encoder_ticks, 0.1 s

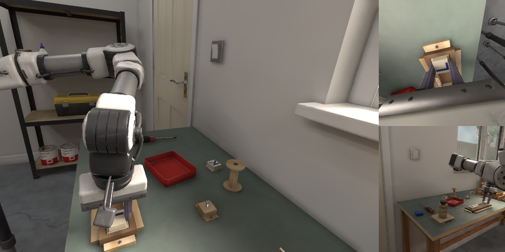R joints 0 100 103 108 80 89 -16, 535 -322 841, -1 25 -97, -100 -1 1, 33. Torso joints 613. Base. Camera 527 -677 1170, 40 85 -34, 91 -41 5
2045,3181,3216,3273,2959,3062,1871,33,613,0,0,2048

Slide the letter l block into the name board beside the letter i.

2034,3178,3223,3286,2968,3053,1869,23,613,0,0,2048
